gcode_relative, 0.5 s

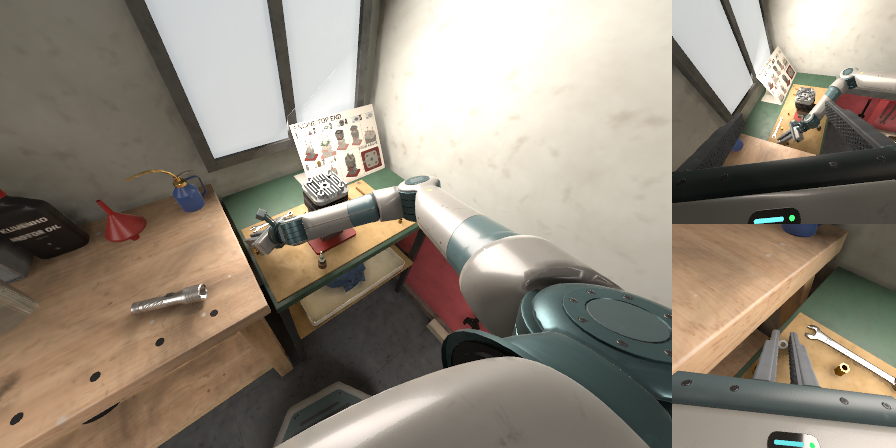R 708 31 26, 62 51 -59, 63 -77 0, 15. L 487 204 650, 47 -71 -52, -84 -55 -1, 128. Base. Head -24 47. Camera 128 -32 644, 62 -28 -73, -41 -91 0

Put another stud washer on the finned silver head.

T1 G91 G1 X-12.7 Y-9.4 Z61.1 A0.0 B0.0 C-1.3 S12.2
